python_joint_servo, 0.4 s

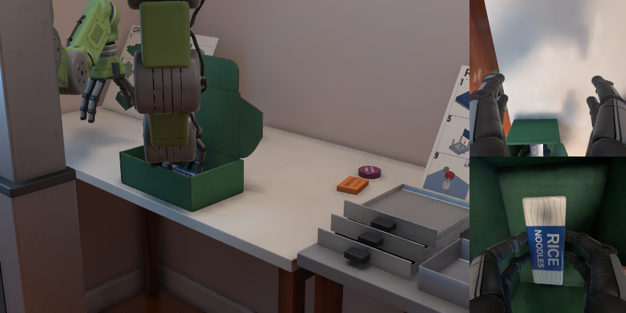R joints -50 -4 35 76 128 129 2, 370 116 816, 12 0 -99, -99 0 -12, 50, tips 19 -35 146, 18 31 146, -18 31 146, -18 -35 146. L joints 37 -18 70 61 123 145 -95, 406 439 903, 3 0 -100, 100 0 3, 126, tips 19 74 147, 18 -73 147, -18 -74 147, -18 74 146. Torso joints 718. Base. Camera -597 -1023 1373, 67 67 -33, 70 -71 -1
right.servo_j([-0.880, -0.078, 0.618, 1.331, 2.234, 2.256, 0.042])
right.gripper.move(0.050)
right.move_thumb(0.019, -0.035, 0.146)
right.move_index(0.018, 0.031, 0.146)
right.move_middle(-0.018, 0.031, 0.146)
right.move_ring(-0.018, -0.035, 0.146)
left.servo_j([0.650, -0.318, 1.230, 1.060, 2.148, 2.538, -1.660])
left.gripper.move(0.126)
left.move_thumb(0.019, 0.074, 0.147)
left.move_index(0.018, -0.073, 0.147)
left.move_middle(-0.018, -0.074, 0.147)
left.move_ring(-0.018, 0.074, 0.146)
torso.move(0.718)
base.move(0.000, 0.000, 0.000)

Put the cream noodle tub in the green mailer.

right.servo_j([-0.880, -0.070, 0.582, 1.330, 2.271, 2.199, 0.081])
right.gripper.move(0.036)
right.move_thumb(0.019, -0.034, 0.146)
right.move_index(0.018, 0.031, 0.147)
right.move_middle(-0.018, 0.031, 0.147)
right.move_ring(-0.018, -0.034, 0.146)
left.servo_j([0.650, -0.316, 1.229, 1.058, 2.149, 2.538, -1.660])
left.move_index(0.018, -0.074, 0.147)
left.move_ring(-0.018, 0.074, 0.147)
